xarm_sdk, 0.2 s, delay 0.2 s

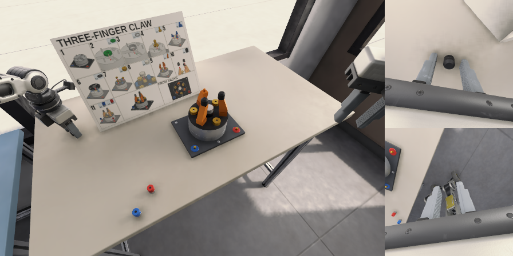R 339 -307 242, 0 0 -100, -37 -93 0, 28. L 480 410 17, 0 0 -100, -53 -85 0, 42. Base. Head 0 52. Camera 115 0 493, 62 0 -78, 0 -100 0
right.set_servo_cartesian([338.7, -307.4, 241.9, -179.7, 0.1, -21.4])
right.set_gripper_position(220)
left.set_servo_cartesian([479.7, 409.7, 16.8, -180.0, 0.2, -32.0])
left.set_gripper_position(326)
base.move(0.0, 0.0, 0.0)
head.move(-0.1, 51.7)

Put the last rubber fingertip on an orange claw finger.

left.set_servo_cartesian([479.6, 409.6, 16.3, -179.9, 0.2, -32.0])
left.set_gripper_position(94)
